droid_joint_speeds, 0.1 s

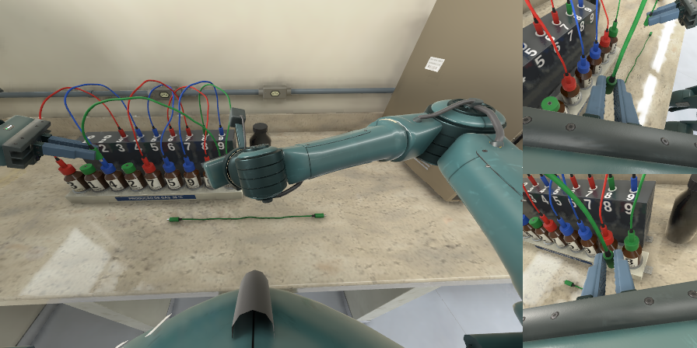R joints 96 17 -93 123 -147 75 86, 450 80 203, 76 43 -49, 50 -87 1, 12. L joints 102 87 -94 91 -33 73 -71, 448 367 242, 30 -82 -49, -94 -34 -1, 12. Torso joints 434. Base. Camera 113 -3 459, 75 -2 -66, -3 -100 0

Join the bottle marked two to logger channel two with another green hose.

[0.01, -0.02, 0.00, 0.01, 0.00, 0.02, 0.01, 1.00, 0.00, 0.02, 0.00, 0.01, 0.01, 0.01, -0.01, 1.00, 0.000, -0.002, 0.152, 0.00]
